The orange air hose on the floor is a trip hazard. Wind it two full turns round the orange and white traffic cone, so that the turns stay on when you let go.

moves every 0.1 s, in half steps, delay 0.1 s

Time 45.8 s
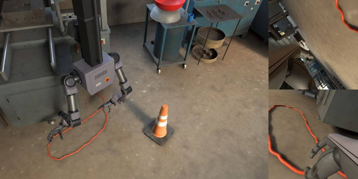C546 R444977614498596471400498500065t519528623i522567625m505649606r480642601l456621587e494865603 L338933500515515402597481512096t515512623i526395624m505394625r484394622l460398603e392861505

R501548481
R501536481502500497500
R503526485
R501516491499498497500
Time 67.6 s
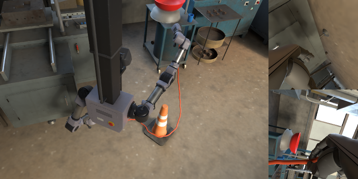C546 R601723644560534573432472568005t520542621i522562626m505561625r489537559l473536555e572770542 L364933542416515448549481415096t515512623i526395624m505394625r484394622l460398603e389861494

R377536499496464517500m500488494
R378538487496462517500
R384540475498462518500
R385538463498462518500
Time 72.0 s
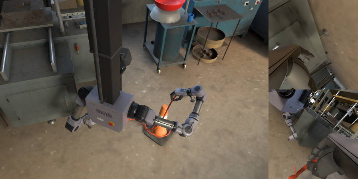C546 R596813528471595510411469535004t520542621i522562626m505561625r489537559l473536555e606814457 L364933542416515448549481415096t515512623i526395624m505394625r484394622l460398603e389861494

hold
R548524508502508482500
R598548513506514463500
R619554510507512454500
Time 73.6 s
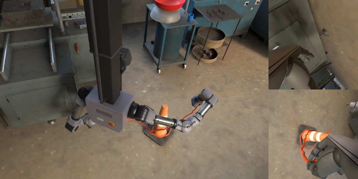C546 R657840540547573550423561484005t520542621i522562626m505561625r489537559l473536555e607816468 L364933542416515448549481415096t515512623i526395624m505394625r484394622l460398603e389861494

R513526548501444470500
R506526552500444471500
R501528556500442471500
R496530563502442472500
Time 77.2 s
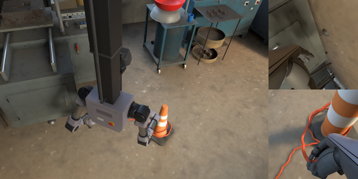C546 R541939564431568525572564525004t520542621i522562626m505560625r489537559l473536555e537871467 L364933542416515448549481415096t515512623i526395624m505394625r484394622l460398603e389861494

R532580428504458466500
R542562427503454463500
R555546426503452461500m500488494
R569540426499458463500
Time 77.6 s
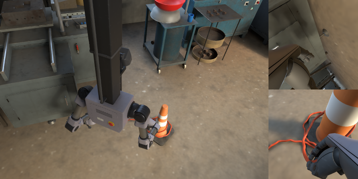C546 R550955548445584506573544552004t520542621i522562626m505560625r489537559l473536555e540870459 L364933542416515448549481415096t515512623i526395624m505394625r484394622l460398603e389861494

R584542422493464464500
R591544426490480472500
R595548434489492478500
R590542450490500483500
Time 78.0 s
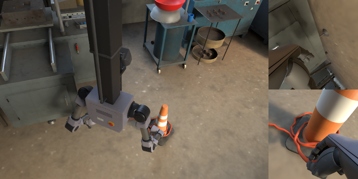C546 R569966531467594491569530566004t520542621i522562626m505560625r489537559l473536555e548868455 L364933542416515448549481415096t515512623i526395624m505394625r484394622l460398603e389861494

R580532465492506487500
R567522480496508488500
R552514492497506491500
R531508494
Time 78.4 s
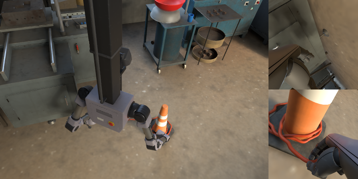C546 R586972524475596488574527562004t520542621i522562625m505560625r489537559l473536555e555866459 L364933542416515448549481415096t515512623i526395624m505394625r484394622l460398603e389861494

hold
R502500494499500497500
hold
hold
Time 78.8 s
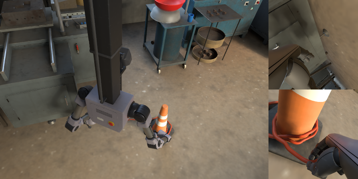C546 R588972525477597488575525561004t520542621i522562625m505560625r489537559l473536555e555866460 L364933542416515448549481415096t515512623i526395624m505394625r484394622l460398603e389861494

hold
Rt499487503i501507500m500506500r500499505l500499504
Rt500473504m500507499r500500507l500500506
Rt499473504i501509501m500507500r500500507l500500506
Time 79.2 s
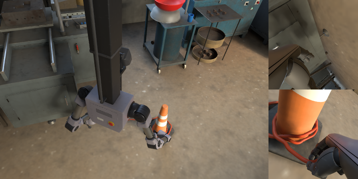C546 R589972524477597488575525561012t521537623i522565625m505562625r489536562l473536557e555866459 L364933542416515448549481415096t515512623i526395624m505394625r484394622l460398603e389861494

R498500499t499476501i501510501m500509501r500501507l500501506
Ri501510500m500510501r500501507l500501506
Ri501509500m500509501r500502508l500501506
Rt500497499i501509499m500509500r500502508l500502506
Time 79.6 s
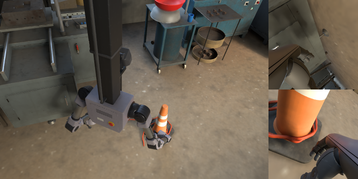C546 R589973524477597488575525561053t519508625i523578626m505574626r489537572l473537565e555866459 L364933542416515448549481415096t515512623i526395624m505394625r484394622l460398603e389861494

Ri501508499m500509499r500503508l500502506
Rm500509499r500503508l500503506
Ri500502500m500506500r500504508l499503506
Rr500505508l499504506
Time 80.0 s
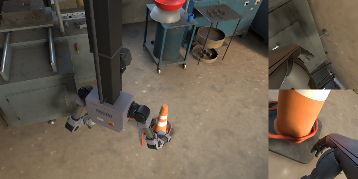C546 R589973524477597488575525561065t519506624i524586625m505585625r489541583l473540573e555866459 L364933542416515448549481415096t515512623i526395624m505394625r484394622l460398603e389861494

Rr500505507l499504506
R499500497r500506507l499505506
R496498481497498501500r500506507l499505506
R490496462496496502500r500507507l499505505
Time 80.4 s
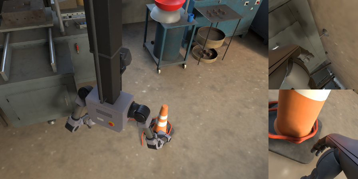C546 R588972523477597487575526561066t519506624i524587625m505587625r489548593l472545581e555866458 L364933542416515448549481415096t515512623i526395624m505394625r484394622l460398603e389861494

R473492448498498503500r499507506l499504504
R453488441501504506500r499508506l500502504
R432480444505512513500r499508506l500501503
R414472452511522520500r499509505l500501503
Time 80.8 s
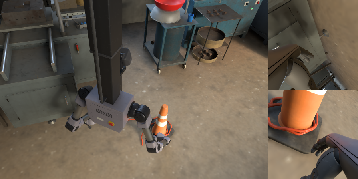C546 R581970512474596487574529560066t519506624i524587625m505587625r488557601l471550588e551864444 L364933542416515448549481415096t515512623i526395624m505394625r484394622l460398603e389861494

R409468463513530523500r499509505l500501503
R408466469514538529500r499507504l500501503
R411466474511548534500r500504504l500502503
R419468477507554536500r500503503l500502503
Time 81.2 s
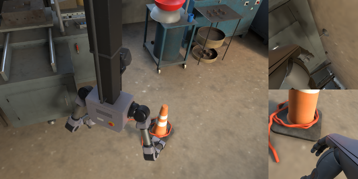C546 R560963504455589505581538544066t519506624i524587625m505587625r487568608l471551591e543859428 L364933542416515448549481415096t515512623i526395624m505394625r484394622l460398603e389861494

R430472479503558538500r500503503l500502503
R440478481499560538500r500503503l500502503
R452484485495562535500r500503503l500502503
R460492485492564536500r500503503l500502503
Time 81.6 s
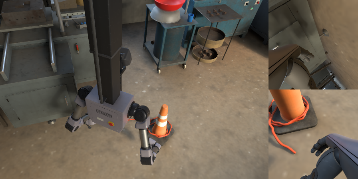C546 R545956501441575530580560507066t519506624i524587625m505587625r487572612l470554596e538856421 L364933542416515448549481415096t515512623i526395624m505394625r484394622l460398603e389861494

R470500484488566535500r500503503l500502503
R474504482483566532500r500503503l500502503
R478508483480564530500r500503502l500502503
R482512483478564529500r500504502l499503502
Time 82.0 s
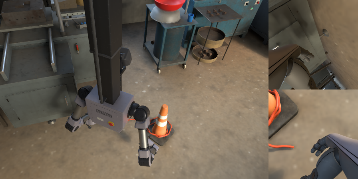C546 R538956498444565552555576465066t519506624i524587625m505587625r487576616l470557600e535855420 L364933542416515448549481415096t515512623i526395624m505394625r484394622l460398603e389861494

R485516480476566528500r500504502l499503502
R486518478476564525500r500503502l499503502
R485518475473564523500r500503502l500502502
R484520474470564523500r500503502l500502502
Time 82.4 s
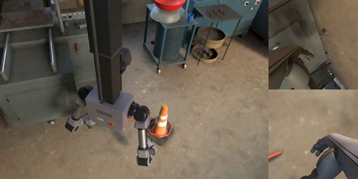C546 R535960494461565565514574434066t519506624i524587625m505587625r486581619l469560603e533856421 L364933542416515448549481415096t515512623i526395624m505394625r484394622l460398603e389861494

R483520472468564522500r500504502l500502502
R481518470465562520500r500504502l499503502
R481518468463562519500r500503501l499503502
R479518467462560517500l499503502
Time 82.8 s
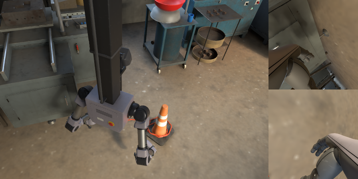C546 R532964487481577561468554422066t519506624i524587625m505587625r486586621l468564605e531858424 L364933542416515448549481415096t515512623i526395624m505394625r484394622l460398603e389861494

R475516466460562516500l499503502
R471512464459560514500l499504501
R470510463457560514500l499504501
R468506461457556514500l499504501
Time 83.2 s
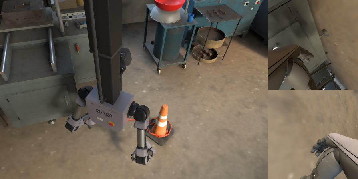C546 R527968479496591540429525435066t519506624i524587625m505587625r486587621l467568608e530860427 L364933542416515448549481415096t515512623i526395624m505394625r484394622l460398603e389861494

R470502465459550511500
R473500469464542507500l499503501
R477500477472532505500
R481500482479524505500l499503501
